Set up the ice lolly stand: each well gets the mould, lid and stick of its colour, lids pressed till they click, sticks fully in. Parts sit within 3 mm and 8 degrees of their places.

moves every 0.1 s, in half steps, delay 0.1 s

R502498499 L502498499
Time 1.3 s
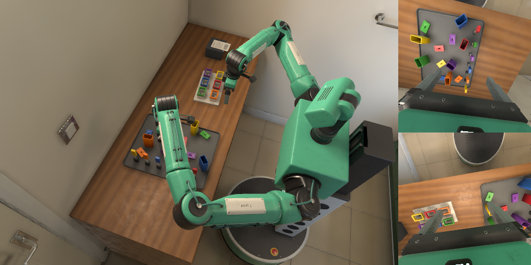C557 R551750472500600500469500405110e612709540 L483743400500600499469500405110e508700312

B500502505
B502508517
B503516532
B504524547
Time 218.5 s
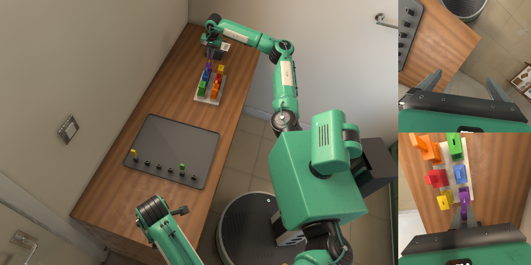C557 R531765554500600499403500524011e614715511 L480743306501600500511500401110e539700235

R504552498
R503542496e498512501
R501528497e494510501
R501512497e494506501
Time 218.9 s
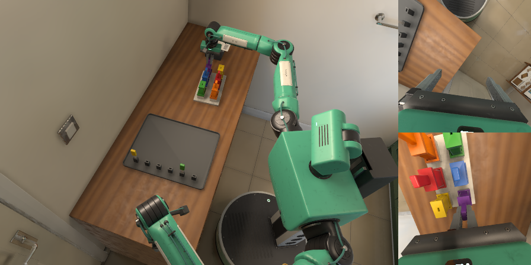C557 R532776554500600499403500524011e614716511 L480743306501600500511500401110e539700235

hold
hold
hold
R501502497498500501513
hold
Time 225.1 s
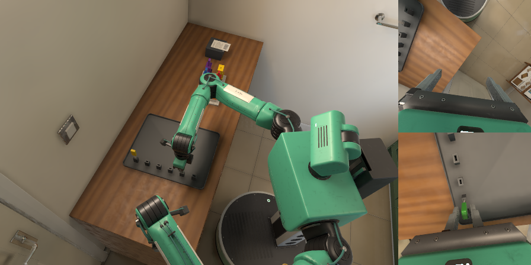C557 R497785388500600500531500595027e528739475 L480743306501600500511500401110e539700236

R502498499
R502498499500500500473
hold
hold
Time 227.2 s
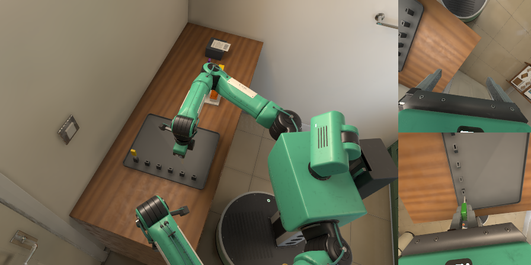C557 R498755391500600500528500596011e528723476 L480743306501600500511500401110e539700236

R520486597502464499500
R521492604502462499500
R522494605500460500500
R521494604500462500500
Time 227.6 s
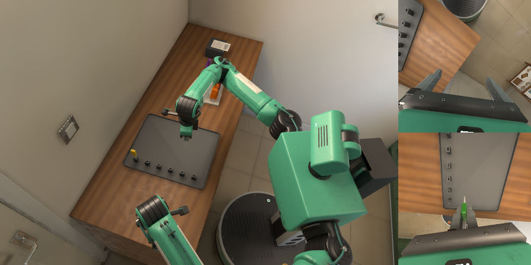C557 R502750411500600500503500600011e541725489 L480743306501600500511500401110e539700236

R519494605502462499500
R519494605502460499500
R521494604500460500500
R522492605500460500500
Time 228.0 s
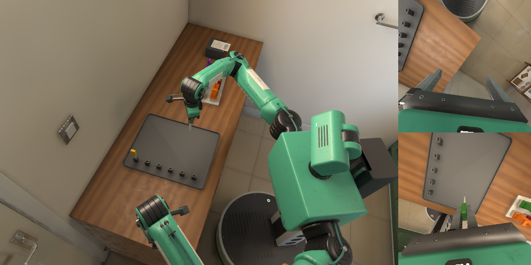C557 R506750433500600500474500597011e559727501 L480743306501600500511500401110e539700236

R521494604500460500500
R521494604502460499500
R521492604503462501500
R521492604500462500500
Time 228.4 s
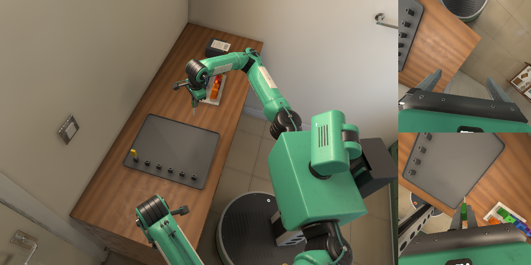C557 R510749456501600500447501585011e578727509 L480743307501600500511500401110e539700236

R521494604500460500500
R521494604502460499500
R521492604503460501500
R521492604501460502500e548502507
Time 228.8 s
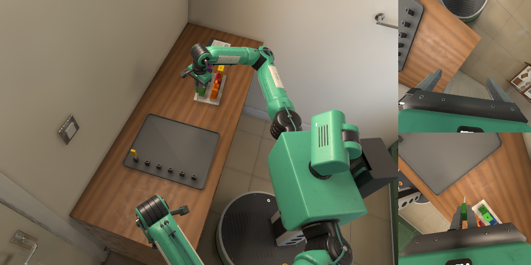C557 R515748479501600500425501566011e594727512 L480743307501600500511500401110e539700236

R521494604500460500500e540504504
R520494602502462499500e530504503
R518494598503462501500e525502501
R516504581503468501500
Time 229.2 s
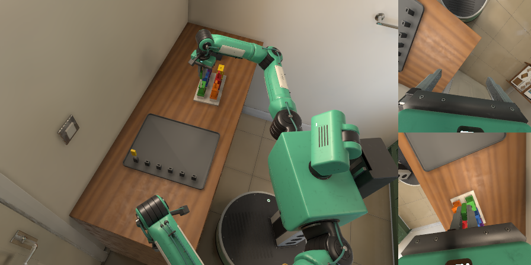C557 R519747501501600500409501542011e604727512 L480743307501600500511500401110e539700236

R513514561502476499500
R509526536500486500500
R505532513
R503524501501498502500
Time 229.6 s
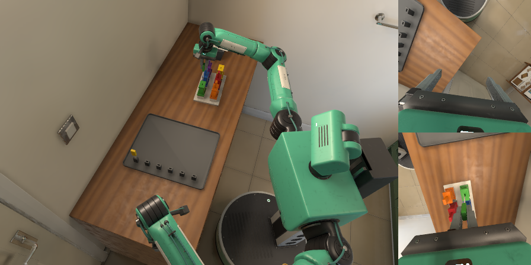C557 R522750515501600500403501525011e608727512 L480743307501600500511500401110e539700236

R501510497
hold
R504498498
R504498498
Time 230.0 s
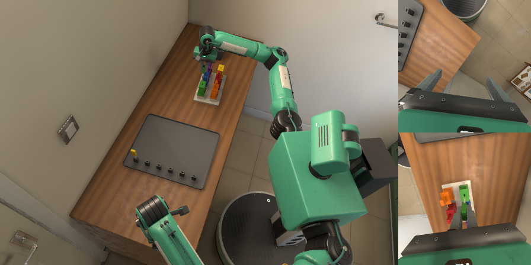C557 R522754516500600501403500524011e610727512 L480743306501600500511500401110e539700236

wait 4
R501496497
hold
hold
R503498496
hold
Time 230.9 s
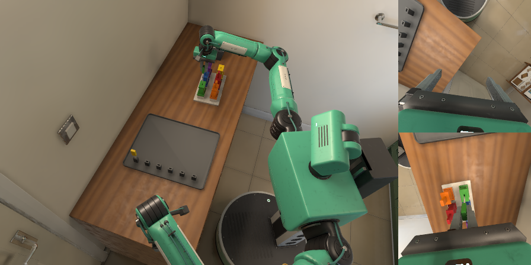C557 R522754516500600501403500524011e610727512 L480743307501600500511500401110e539700236

R504504498
R504516500
R504520500
R504512498
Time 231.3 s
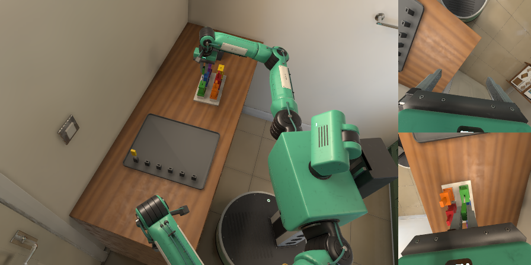C557 R522756516500600501403500524011e611727512 L480743306501600500511500401110e539700236

R501504497
R501500497
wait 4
R502500499
R502504499502500499500
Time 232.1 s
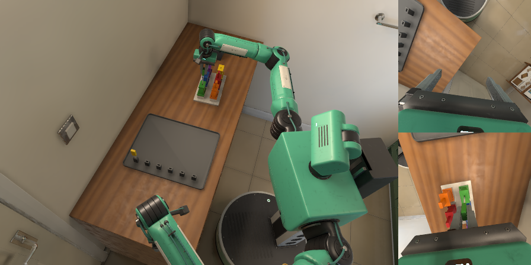C557 R522758516500600501403500524011e612727512 L480743307501600500511500401110e539700236

R504514498
R504522498
R504538498
R503552496
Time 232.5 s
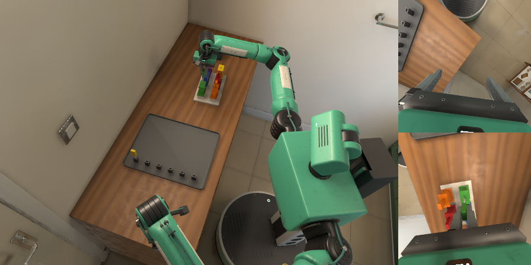C557 R522761516501600501403500524011e612726512 L480743306501600500511500401110e539700236

R504556498e503504501
R502552499498500501500e504506500
R502542499
R504530498
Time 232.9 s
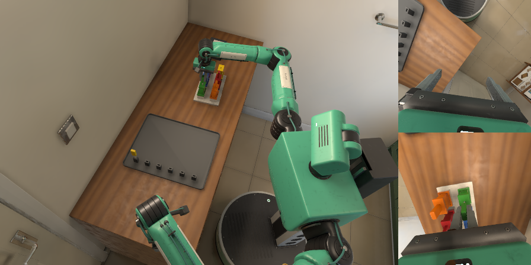C557 R522773516501600501403500524011e614727512 L480743307501600500511500401110e539700236

hold
R504504498
hold
hold
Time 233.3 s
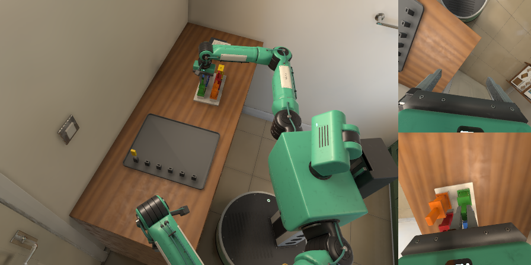C557 R522776516500600501403500524011e615726512 L480743306501600500511500401110e539700236

R503504496501500497513
hold
R502504499500500500500
hold
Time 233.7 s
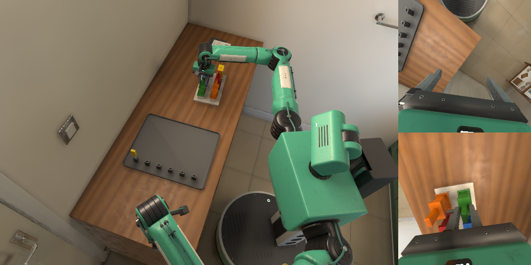C557 R522777516501600501403501524024e614727512 L479743307501600500511500401110e539700236

R504482498
R503458496
R499432494
R495414489
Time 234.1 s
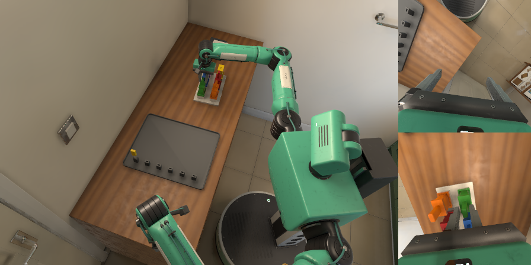C557 R522772516500600501403500524024e614726512 L480743306501600500511500401110e539700236

R483420475500508500500
R467444452500520500500
R451472430500532500500
R442492415500536500500
